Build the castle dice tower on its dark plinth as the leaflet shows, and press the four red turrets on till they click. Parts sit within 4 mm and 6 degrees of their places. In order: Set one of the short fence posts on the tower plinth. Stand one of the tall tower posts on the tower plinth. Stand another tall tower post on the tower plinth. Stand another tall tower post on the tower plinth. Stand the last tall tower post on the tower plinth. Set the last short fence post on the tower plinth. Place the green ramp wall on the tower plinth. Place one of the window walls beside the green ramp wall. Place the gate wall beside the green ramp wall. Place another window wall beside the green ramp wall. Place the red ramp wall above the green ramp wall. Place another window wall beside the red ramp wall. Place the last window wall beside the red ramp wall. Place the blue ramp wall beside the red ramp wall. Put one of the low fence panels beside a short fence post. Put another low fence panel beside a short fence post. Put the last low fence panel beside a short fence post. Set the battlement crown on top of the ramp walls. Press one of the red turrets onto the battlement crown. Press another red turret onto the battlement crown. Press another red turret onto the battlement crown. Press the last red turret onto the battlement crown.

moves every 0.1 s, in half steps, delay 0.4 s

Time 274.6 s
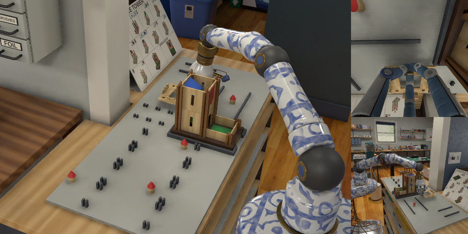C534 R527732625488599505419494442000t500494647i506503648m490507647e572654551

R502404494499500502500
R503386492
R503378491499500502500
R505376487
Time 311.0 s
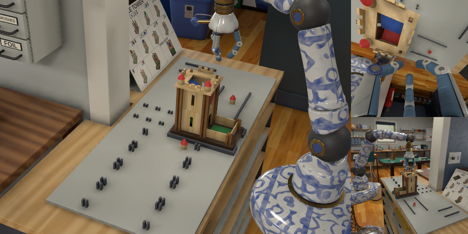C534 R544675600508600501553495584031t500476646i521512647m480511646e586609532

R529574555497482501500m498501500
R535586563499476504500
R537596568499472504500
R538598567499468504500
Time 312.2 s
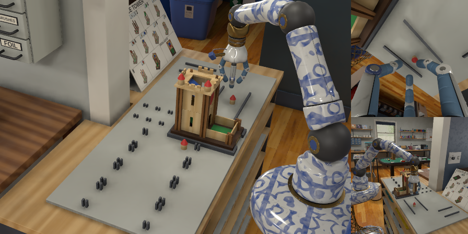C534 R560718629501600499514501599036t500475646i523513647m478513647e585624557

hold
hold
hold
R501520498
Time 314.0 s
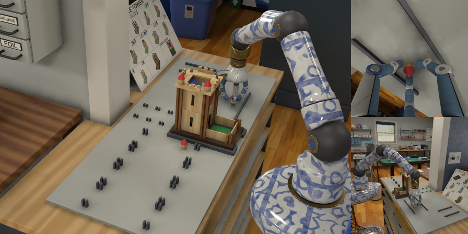C534 R563739634500600500505500600032t500476646i521512647m479512647e585635568

Rt500504500i495498500m504497500
Rt500499500i499500500m504497500
R500498500t500504498i493496496m507496496
R500488500t500514493i481488488m519490488
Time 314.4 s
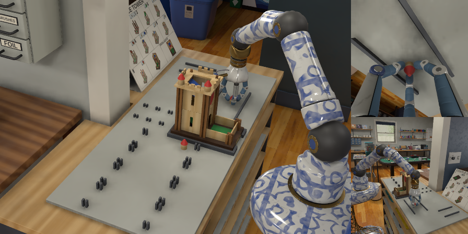C534 R563739634500600500505500600022t500481646i516509647m483510647e585635568

R500474500t500524486i471483478m528485478
R501460498t500526485i469482476m529484477
R501454498i470483476
R500468500
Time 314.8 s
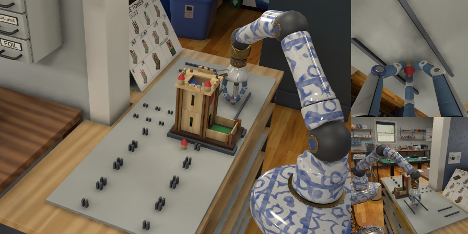C534 R563739634500600500505500600018t500482646i514508647m486508647e585635568

R500488500i470482476
Rm528483478
hold
R500494500501502498500
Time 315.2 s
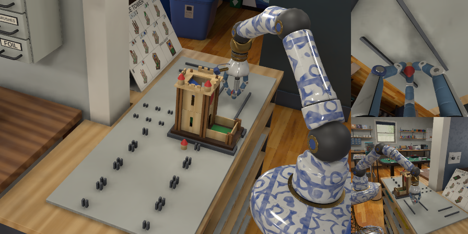C534 R563732634500600500505500600014t500484646i513508646m488508645e586632565

R496472492500508500500
R490444481500516500500e507470475
R482418466502528501500e505456457
R474404453501538503500
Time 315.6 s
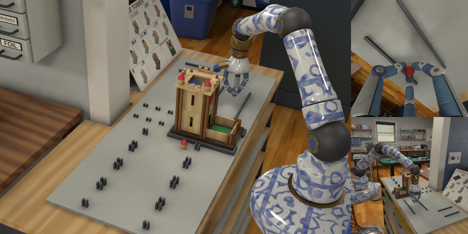C534 R563730634500600500506500600014t500484646i513508646m488507645e586631565

R469402444499546502500
R468404440499550502500
R465406437499554504500
R465408432499556504500
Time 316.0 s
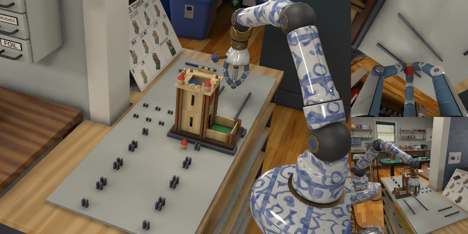C534 R561717630500600501521499598014t500484646i513508646m488507645e587625559

R463412432499556502500
R462416429499554502500
R458424421499550504500i471481476m527483479
R458438421499544504500
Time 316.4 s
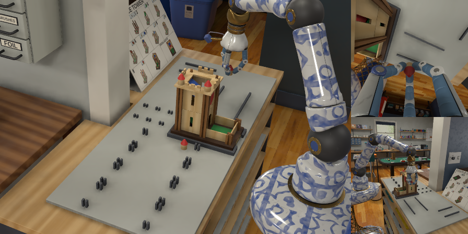C534 R554697617498600502555499584014t500484646i513508646m488507645e586615545

R465480437497532501500
R475516457497522501500
R488522481
hold
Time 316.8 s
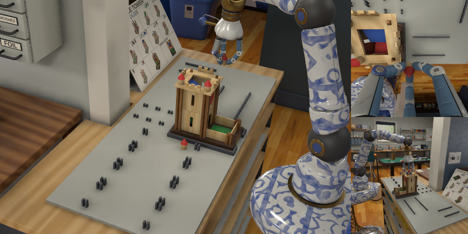C534 R545680601497600503582500557014t500484646i513507646m488507645e588608531

R500502500
hold
hold
hold
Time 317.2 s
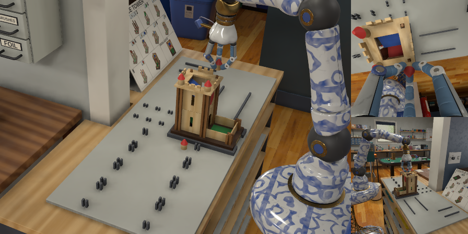C534 R541681593497600503589501545014t500484646i513507646m488507645e589606525

hold
R499506502
R499514502498500499500
R499520502
R500520500
R501518498
R500516500
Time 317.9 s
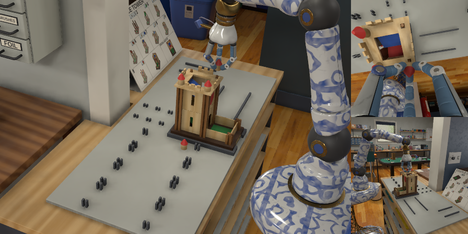C534 R541682594497600503589501546014t500484646i513507646m488507645e589606526

R499512502
R500510500t500525485i471480476m526482479
R501508498
R500508500
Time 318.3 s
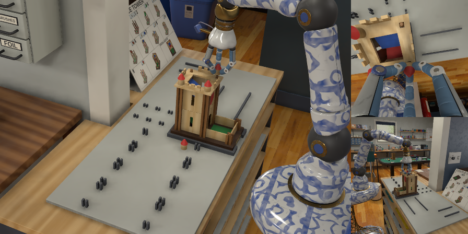C534 R541686594497600502589502546014t500484646i513507646m488507645e588607527

hold
hold
hold
R501504498
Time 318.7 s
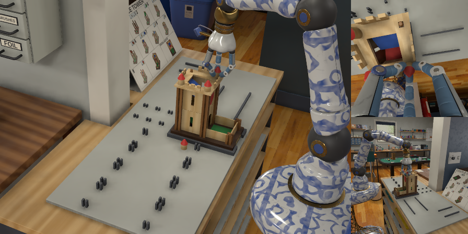C534 R541688594497600502589502546014t500484646i513507646m488507645e588607527

R501510498
R500510500
R500512500501500498500
hold
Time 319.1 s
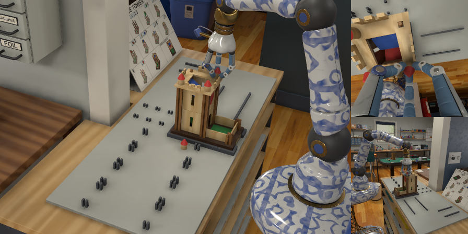C534 R541689594497600502589502546014t500484646i513507646m487507645e588607527

R498512499
Ri473481478m525483481
hold
R499506502
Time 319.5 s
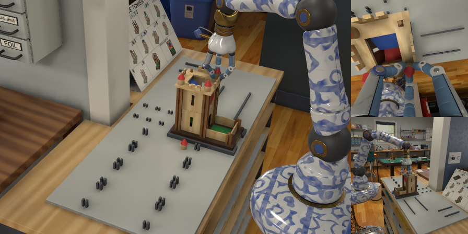C534 R541690593498600502589501546014t500484646i513507645m488507645e588607527

R499502502
R500498500
R500496500
R500494500
hold
R500496500
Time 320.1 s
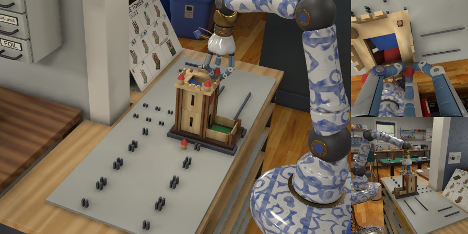C534 R541690594498600502589501546013t500484646i512507645m488506645e587607527

hold
hold
R502502501t500520489i479485485m519487488
R502506501t500507497i492494496m507495497
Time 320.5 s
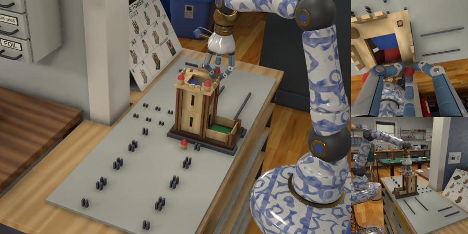C534 R541690594498600502589501546013t500484646i512507645m488506645e587607527

Rt500499500i501500500m499500500
Rt500499500
Rt500499500i501501500m499501500
Rt500498499i501501499m499501499
Rt500495500i505503500m495503500
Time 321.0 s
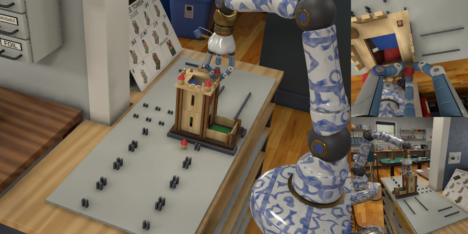C534 R541690594498600502589501546014t500483646i513507646m487506645e587607527

Rt500495500i507504500m494504500
Ri505503501m495503501
R501486498t500497500i505503501m495503501
R501460498
R505436493
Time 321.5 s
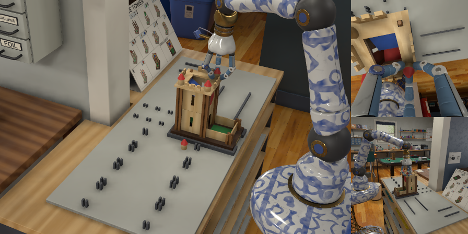C534 R541690594498600502589501546021t500479646i515509645m485508645e587607527

R509424486
R513422477
R517426466
R521434452
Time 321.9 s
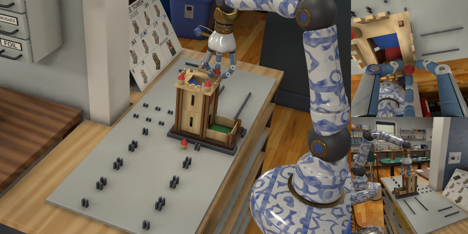C534 R541687593498600502589501546034t500475646i522512646m479512646e588607526

R523442440
R522450433
R515460427
R504476423498498499500
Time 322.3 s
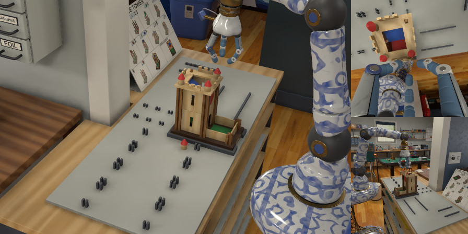C534 R543671589498600503589501546036t500474646i523513647m478512646e593604521

R490494422499492497500
R471516432499484496500
R456540450501478496500
R448556469501474496500
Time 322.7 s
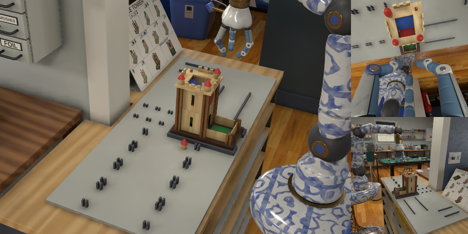C534 R547660575498600503589501546036t500474646i523513647m478512646e602602511

R445562480499470496500
R448568492500468494500
R449570499502466494500
R454572503502466494500
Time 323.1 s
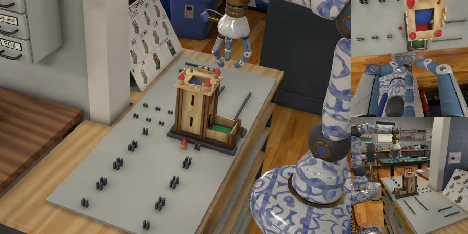C534 R543663561500600504584498555036t500474646i523513647m478512646e605601507

R456574503501464496500
R459576507502464494500
R465578509502464494500
R468578508500464494500
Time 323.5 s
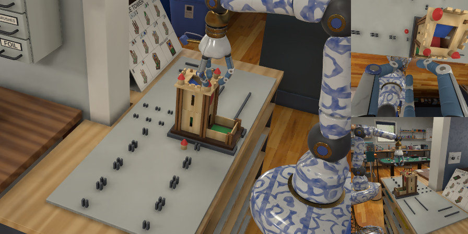C534 R532677559504600504569494572036t500474646i523513647m478512646e597602511

R472580507500464494500
R474582508500466494500
R478582507500468494500e456524533
R483582507499470496500
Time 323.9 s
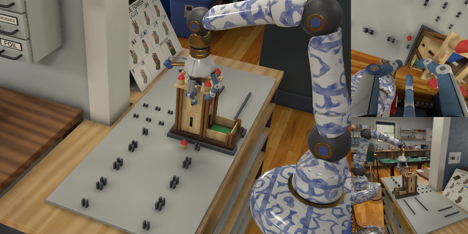C534 R523693560507600506547491588036t500474646i523513647m478512646e586605517

R487584506499474496500
R490580503499478496500
R493572502499482497500
R497552501501488498500
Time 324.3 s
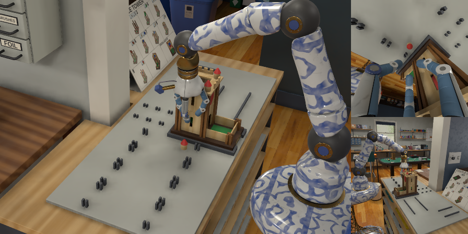C534 R518710561511599508523490597036t500474646i523513647m478512646e576610524

R500524500
hold
hold
hold
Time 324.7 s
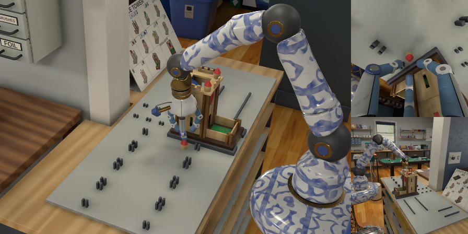C534 R516727562513599509506490599036t500474646i523513647m478512646e567616529

R500500500
hold
hold
R501518503498500499500
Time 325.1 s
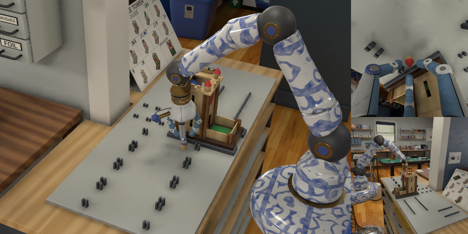C534 R516730562513599510504490599036t500474646i523513647m478512646e566617530

R502536505
R502542505498498499500
R502534501
R500520500
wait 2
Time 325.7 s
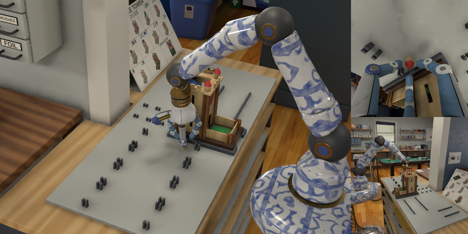C534 R516734563513599509504490599036t500474646i523513647m478512646e564619531

hold
R503498499t500504500i496498500m504498500
hold
R502500501t500504500i496498500
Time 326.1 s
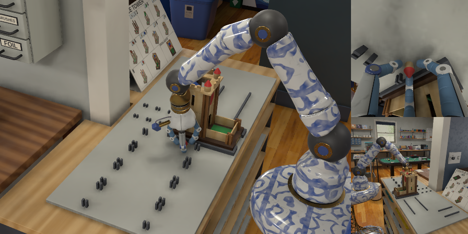C534 R516739563513599509503491600036t500474646i523513647m478512646e562621532

Rt500504500i495497500m504498500
Rt500504500m504498500
Rt500504500i495497500
Rt500504500i495497500m504498500
Rt500504500m504498500
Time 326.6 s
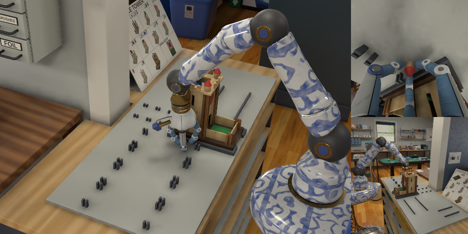C534 R517739563513599509503491600028t500478646i519511647m481511646e562621532

Rt500499500i500500499m502499500
R500498500t500509496i487492493m512493494
R500488500t500519490i475486483m523487484
R500474500t500520489i474485482m523487483
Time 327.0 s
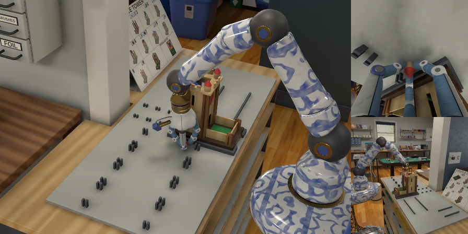C534 R517739563513599509503491600020t500482646i515509647m484509646e562621532

R502458501t500518490i478487485m521488486
R502452501m520489487
R500468500i478486485
R500488500
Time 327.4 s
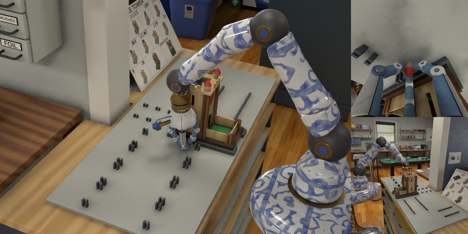C534 R517738563513599509503491600015t500483646i513508646m487507646e562620532

hold
hold
hold
R500470500500508500500
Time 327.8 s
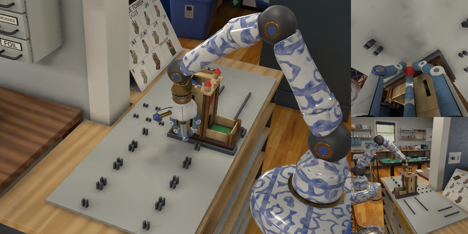C534 R517730563513599509503491600015t500484646i513508646m487507645e566617530

R500436500501518503500
R502406501502530505500
R502390505502540507500t500519490i477485484m521487486
R501382509502548507500t500521487i474483480m523486483
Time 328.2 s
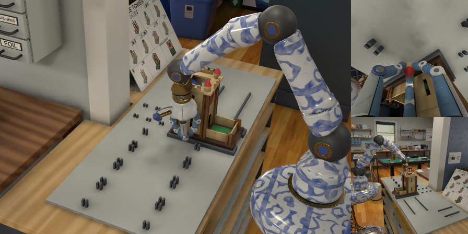C534 R517730563513599508504491600015t500484646i513508646m487507645e566617530

R503380510500554506500t500524485i471482477m526484480
R503382514500558506500t500525485i470481476m527484479
R503384520500562506500
R503384529500564506500t500524485m527483479
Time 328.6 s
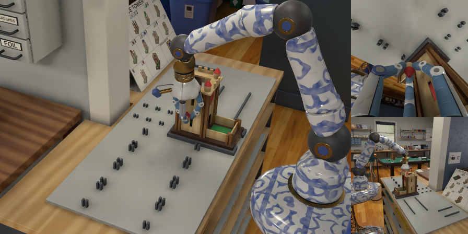C534 R517709564511599507528490595015t500484646i513508646m487507645e573611525

R504388537500566506500
R505402557501566504500
R507420575499564504500
R507464594499560504500e471530558
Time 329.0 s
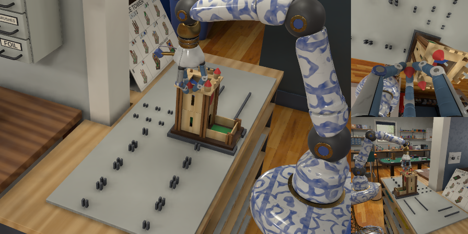C534 R517684567508600504566492575014t500484646i513508646m487507645e580608521

R509508605499558504500
R508548603499552504500
R505572587499544502500
R504576561499534502500
